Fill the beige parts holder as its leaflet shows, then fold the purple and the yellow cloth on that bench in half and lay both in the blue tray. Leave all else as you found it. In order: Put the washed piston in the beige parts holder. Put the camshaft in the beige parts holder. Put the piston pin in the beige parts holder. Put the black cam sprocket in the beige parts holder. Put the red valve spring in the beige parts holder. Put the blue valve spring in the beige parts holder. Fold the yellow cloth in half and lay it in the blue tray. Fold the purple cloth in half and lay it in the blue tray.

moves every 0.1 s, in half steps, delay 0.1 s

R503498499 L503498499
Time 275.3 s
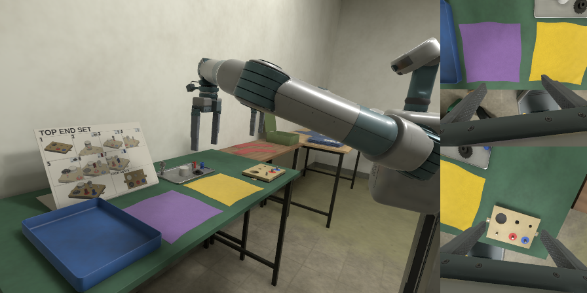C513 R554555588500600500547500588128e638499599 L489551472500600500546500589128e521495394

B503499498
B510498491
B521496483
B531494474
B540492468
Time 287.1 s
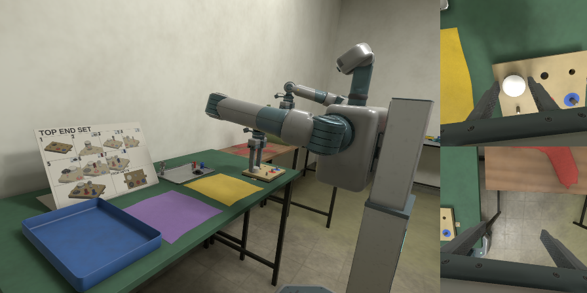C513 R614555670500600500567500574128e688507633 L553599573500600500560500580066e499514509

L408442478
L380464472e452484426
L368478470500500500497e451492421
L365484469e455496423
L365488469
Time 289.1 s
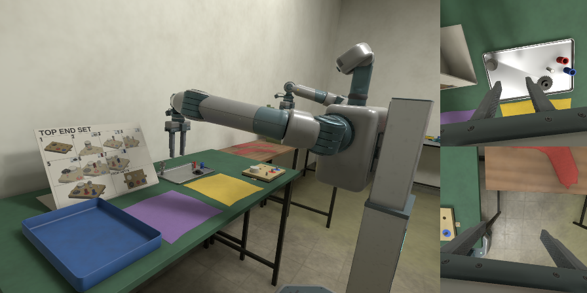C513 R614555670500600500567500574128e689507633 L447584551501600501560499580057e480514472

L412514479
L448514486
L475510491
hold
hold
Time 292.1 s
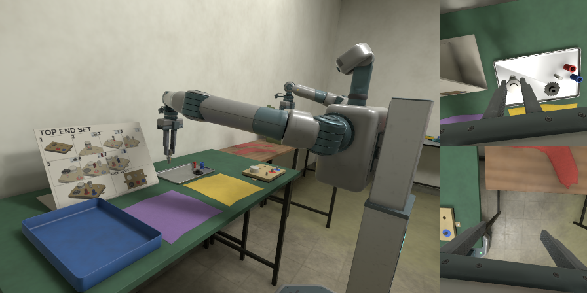C513 R614555670500600500567500574128e689507633 L448581553499600500560500580030e481513473

L635496537
L637498538
L637498538
L638498540
L637498540
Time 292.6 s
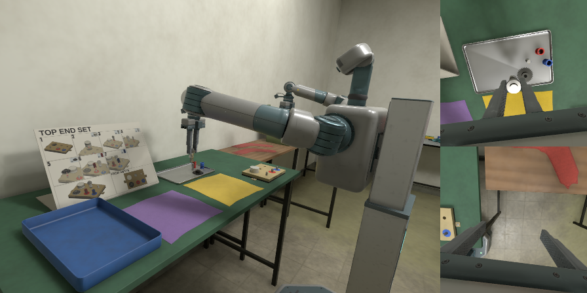C513 R614555670500600500567500574128e689507633 L475581561499600500560500580030e482510476

L637498540
L637498540e524488557
L637496540e529486563
L637496538e532486566
L637498538e535492570
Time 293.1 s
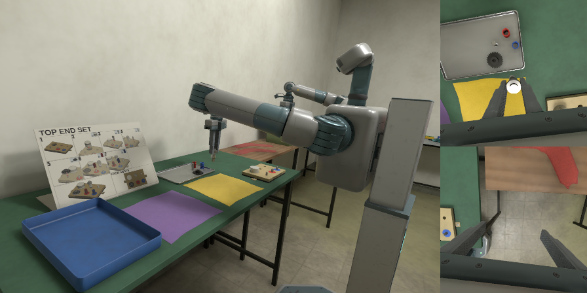C513 R614555670500600500567500574128e689507633 L503581570500600500560500580030e487507486

L635498537e540492573
L635498539
L635496539
L635496539
L637498540
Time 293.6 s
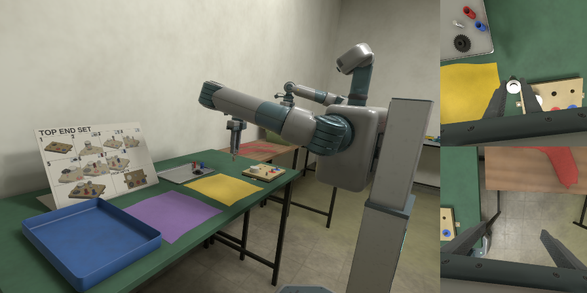C513 R614555670500600500567500574128e688507633 L531581579500600500560500580030e495505501

L637498538
L635500537
L627508536e573500581
L616522532
L585542524
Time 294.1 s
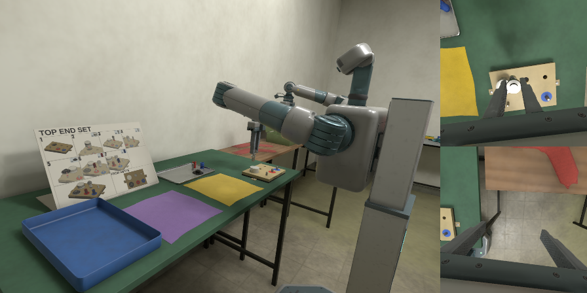C513 R614555670500600500567500574128e688507633 L557583587500600500560500580030e509504517

L553554512
L522544504
hold
L503506499
hold
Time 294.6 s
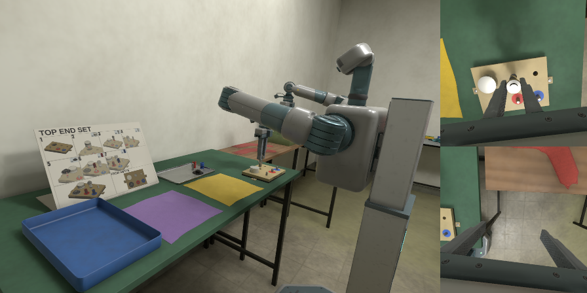C513 R614555670500600500567500574128e688507633 L564590589500600500560500580030e513509522

hold
hold
L499500497
L499504497
L499506497
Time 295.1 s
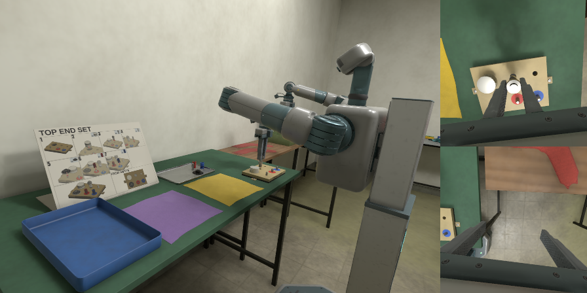C513 R614555670500600500567500574128e688507633 L564591589500600500560500580030e513509522

L499508497
L499510497
L499510496
L499510496
L501510496
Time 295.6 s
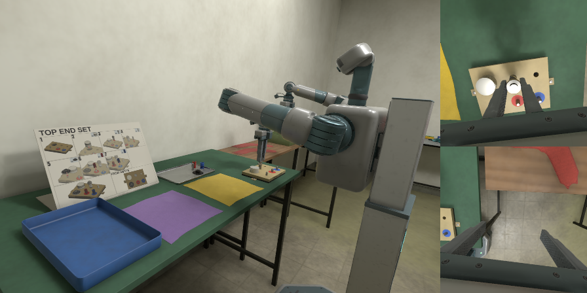C513 R614555670500600500567500574128e688507633 L564593589500600500560500580030e513511522

L501510498
L501510498
L501510498
L499510496
L501510496500500500518
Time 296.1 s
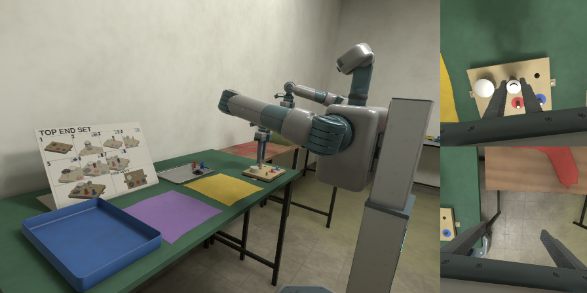C513 R614555670500600500567500574128e688507633 L564596589500600500560500580030e513512523

hold
hold
hold
L499498497
hold
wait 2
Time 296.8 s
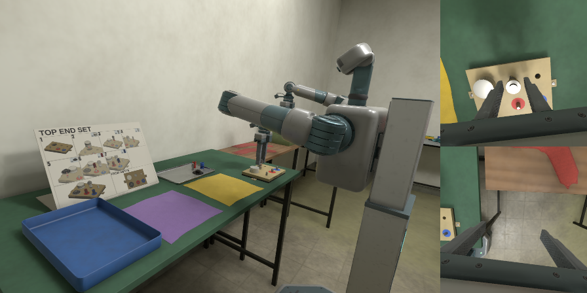C513 R614555670500600500567500574128e688507633 L564597589500600500560500580048e513513523

L497462497
L489430496
L457418491500502500500
L421434485500504500497
L388466480500506500500
L372490478500508500500
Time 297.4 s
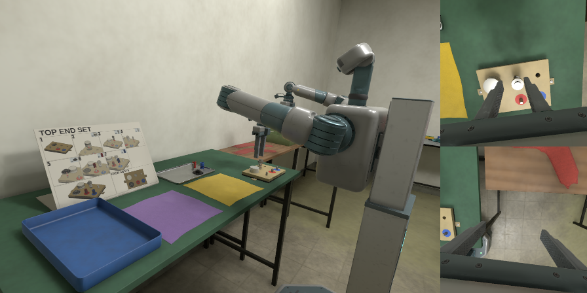C513 R614555670500600500567500574128e688507633 L556586588500600500561500579045e507507516

L366504478500508500500e446510443
L364508477500510500500
L364510477499508502500
L364510477499508502496
L364512477499508502500
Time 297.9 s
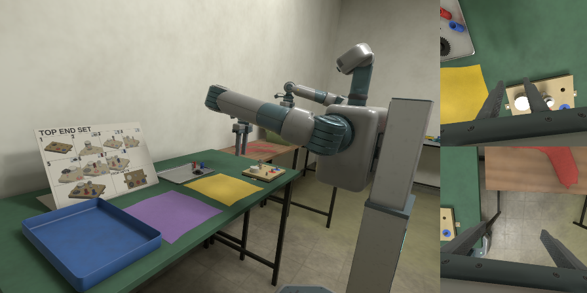C513 R614555670500600500567500574128e688507633 L529587584500600500566500575043e496509504

L362510477500508500500
L362510477502508501500
L362510477502508501500
L364510477501508503500
L364510477499508502496
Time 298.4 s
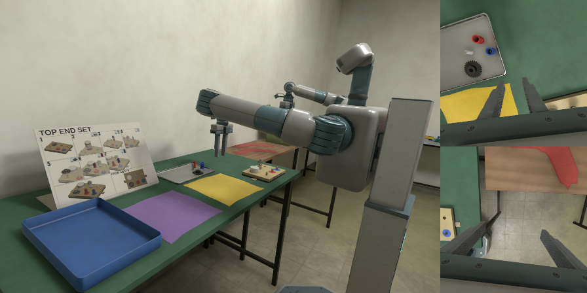C513 R614555670500600500567500574128e689507633 L501589580501600500570499571041e489514494

L364510477499508502500
L368512477499508502500
L390524480
L417532483501506503500
L453530490
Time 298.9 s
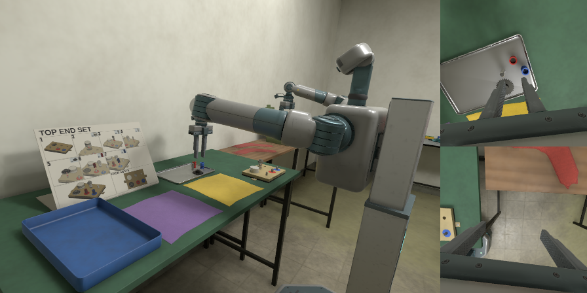C513 R614555670500600500567500574128e689507633 L475592576500600500574500567037e487519492

L477518494
hold
hold
hold
L501514496
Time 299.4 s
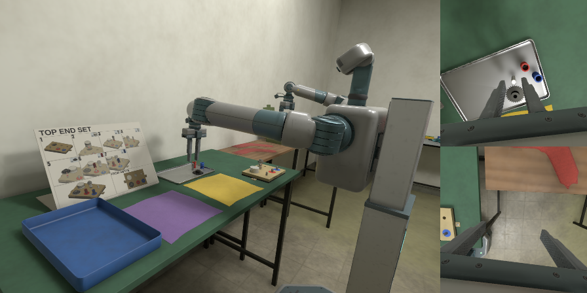C513 R614555670500600500567500574128e689507633 L470596575500600500575500566037e487520492

L501532496
L504546495e502524505
L504546495e502524505
L504532495e503516510
hold
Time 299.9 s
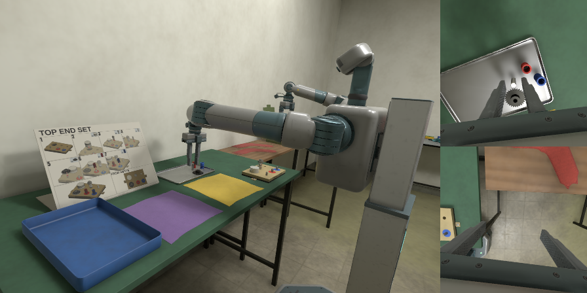C513 R614555670500600500567500574128e689507633 L471604575499600500575500566037e487524492

hold
L501500496501500498463
hold
hold
hold
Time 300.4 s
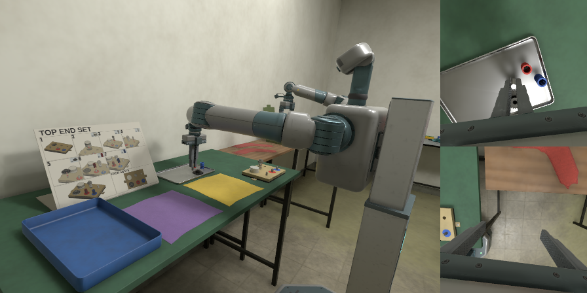C513 R614555670500600500567500574128e689507633 L471604575500600500575500566012e487524492

hold
hold
L506460500
L518428502
L553414512
L591430519
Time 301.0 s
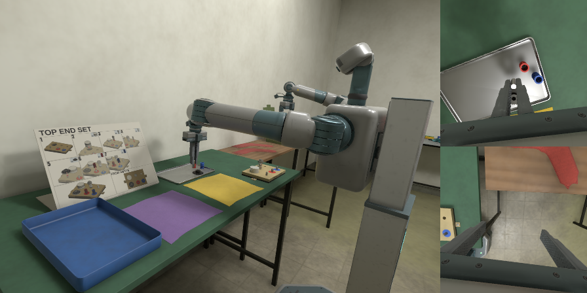C513 R614555670500600500567500574128e689507633 L473596576500600500575500566011e487520491

L622456528
L637476534
L643486534
L643490534
L643490534e538486556
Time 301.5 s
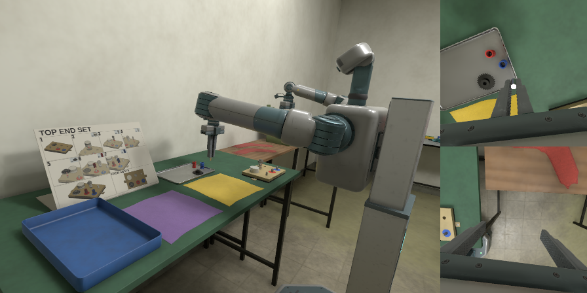C513 R614555670500600500567500574128e689507633 L500590583500600500575500566011e491515498

L643490534e544484562
L643490534500500500500
L643490534
L643490534
L643490534
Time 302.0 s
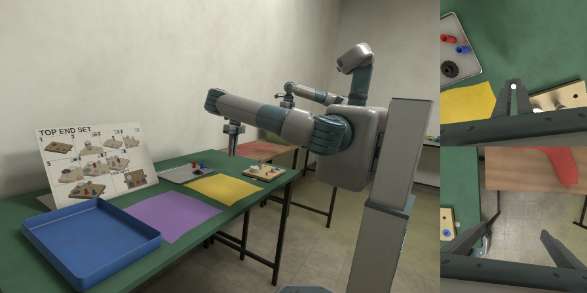C513 R614555670500600500567500574128e688507633 L529589590499600500575501566011e501511510

L643490534
L643490534
L641490533
L639492532
L631506532
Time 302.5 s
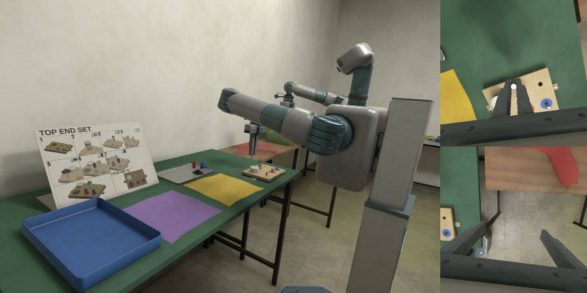C513 R614555670500600500567500574128e688507633 L558587598499600500575501566011e516510525

L615526528
L581548518e555530543
L543560509e533532527
L516548502e514528514
hold
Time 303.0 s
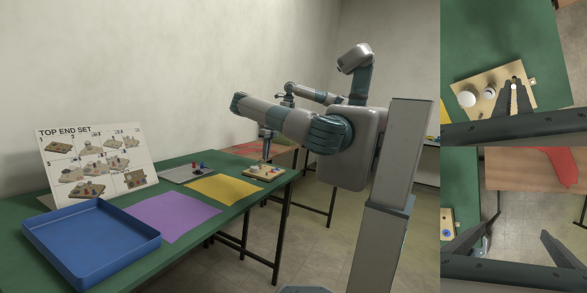C513 R614555670500600500567500574128e688507633 L574596602500600500575501566011e526514533

hold
L501500496
hold
hold
L499500496
L499504496
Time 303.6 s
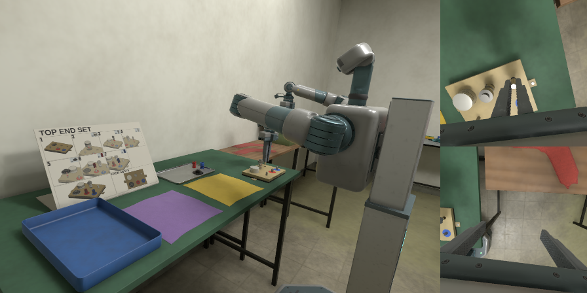C513 R614555670500600500567500574128e688507633 L574597602500600500575500566011e526515533

L501508496
L501510496
L501510496
L499510496
L499512496
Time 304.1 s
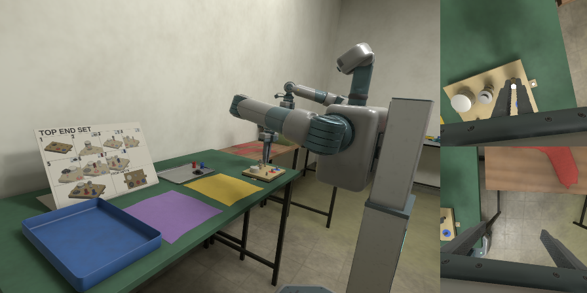C513 R614555670500600500567500574128e688507633 L574599602500600500575500566011e526517533

L499512497
L501510498
L501510498
L501510498
L501510498
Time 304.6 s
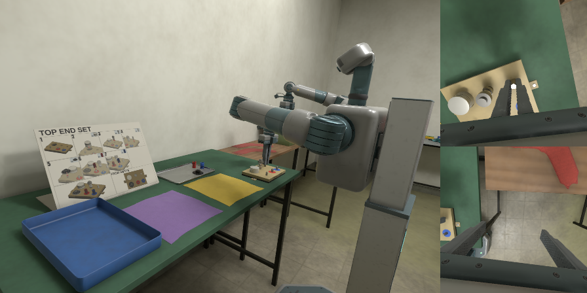C513 R614555670500600500567500574128e688507633 L574602602500600500575500566011e526518533

L501508498500500500517
hold
hold
hold
hold
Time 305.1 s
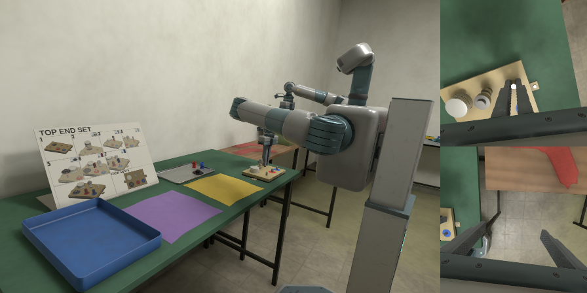C513 R614555670500600500567500574128e688507633 L574603602500600500575500566014e526519533

hold
hold
hold
hold
L499492496
L499462496
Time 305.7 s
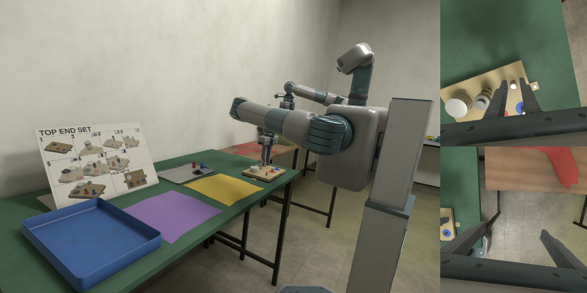C513 R614555670500600500567500574128e688507633 L574603602500600500575500566028e526519533

L498426495
L480398491
L458396481500500500504
L425428467
L397466455
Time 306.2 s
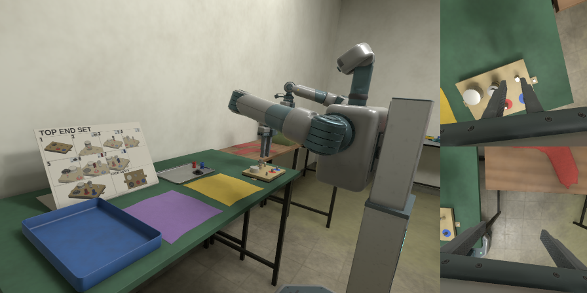C513 R614555670500600500567500574128e688507633 L569587600500600500575500566032e521509529

L378498448
L371512446500500500505
L371516446
L371516446e427510425
L370516448e433510425
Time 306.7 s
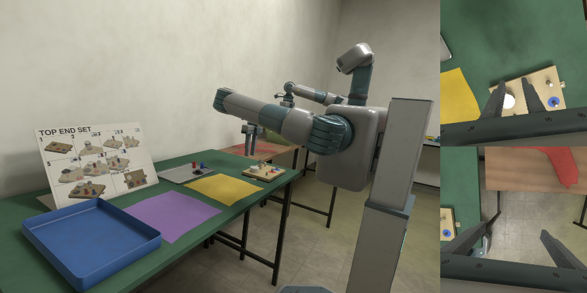C513 R614555670500600500567500574128e688507633 L543588590500600500575500566037e504511514

L368518447500500500504
L368518447
L369518445500500500503
L369518445
L371516446
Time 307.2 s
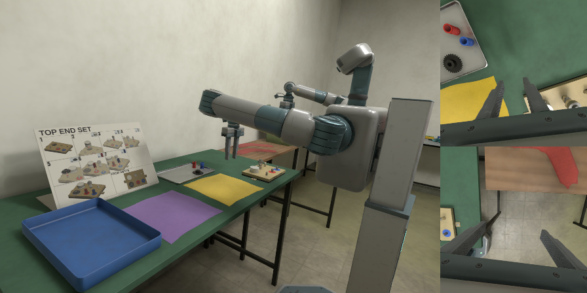C513 R614555670500600500567500574128e688507633 L516592579501600500575499566044e491514498

L371516446
L371516446499500502504e467514437
L369518445e471514443
L372518448
L393526456
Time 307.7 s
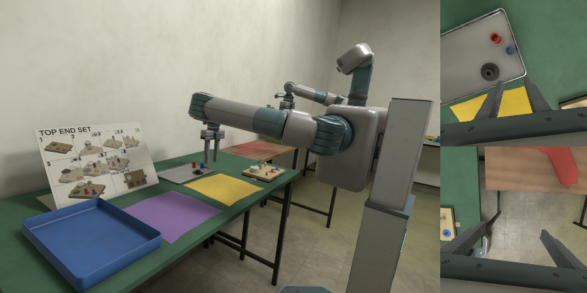C513 R614555670500600500567500574128e689507633 L489596569500600500575500566048e484517484

L419536465
L452530479
hold
L493504495
hold
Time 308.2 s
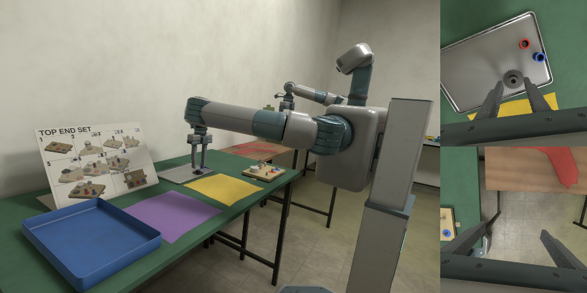C513 R614555670500600500567500574128e689507633 L478601565500600500575500566048e482520480

hold
hold
L501512498
L501526498
L501536498
L501534498
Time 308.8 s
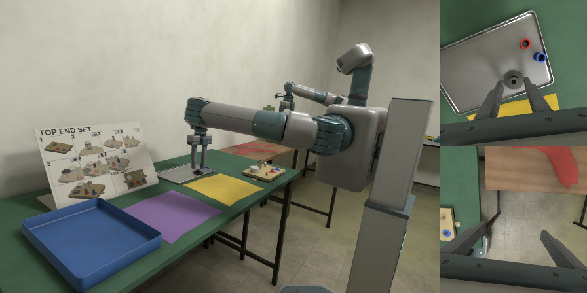C513 R614555670500600500567500574128e689507633 L478604565500600500575500566048e482522480

L501522496
L501512496
hold
L501498498500500500465
hold
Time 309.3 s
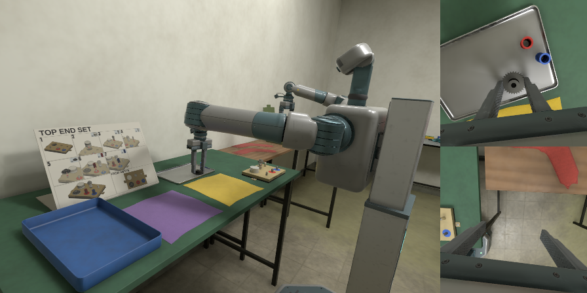C513 R614555670500600500567500574128e689507633 L478608565500600500575500566048e482524481

hold
hold
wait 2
L518468496
L540440495
L578432496
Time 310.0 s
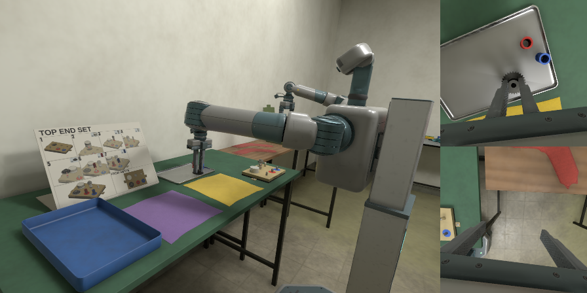C513 R614555670500600500567500574128e689507633 L480606565500600500575500566023e482522480

L611448493
L634468492e509470516
L642478493
L644478494
L645480492
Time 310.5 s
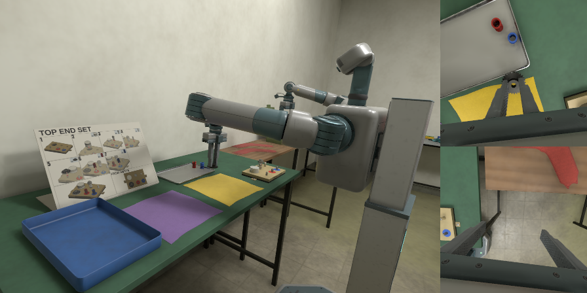C513 R614555670500600500567500574128e689507633 L503597564499600500575501566023e484515483

L645480492
L647480493501500498500
L646480494e532478558
L646478494
L645480492
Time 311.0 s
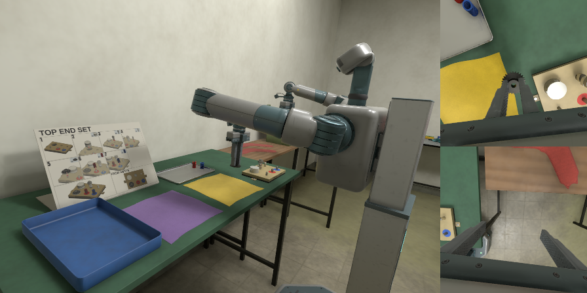C513 R614555670500600500567500574128e688507633 L533593563499600500575500566023e489510493

L645480492
L645482492
L639488492
L610512494e551502567
L574536494e534518548
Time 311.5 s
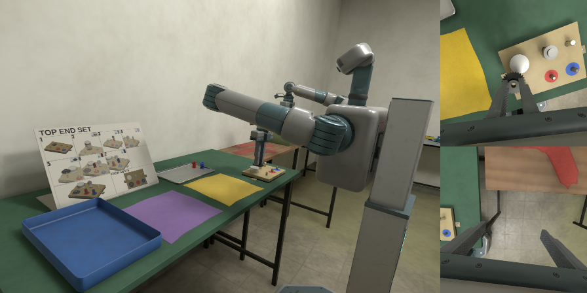C513 R614555670500600500567500574128e688507633 L562590562499600500575500566023e500507509

L537538496
hold
hold
L501500496
hold
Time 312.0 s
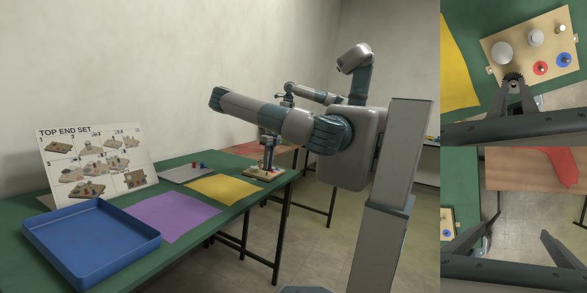C513 R614555670500600500567500574128e688507633 L569595562500600500575500566023e503509512

hold
L499500497
L499504497
L499508497
L499510497
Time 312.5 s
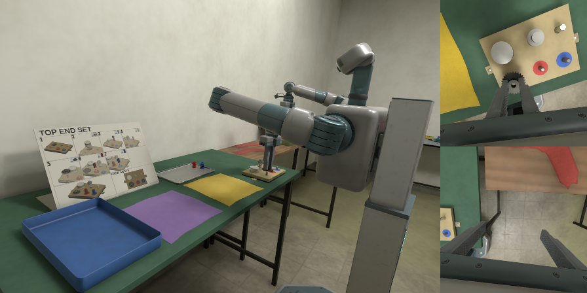C513 R614555670500600500567500574128e688507633 L569596562500600500575500566023e503510512

L501512498
L501512498
L501512498
L501512498
L501510496
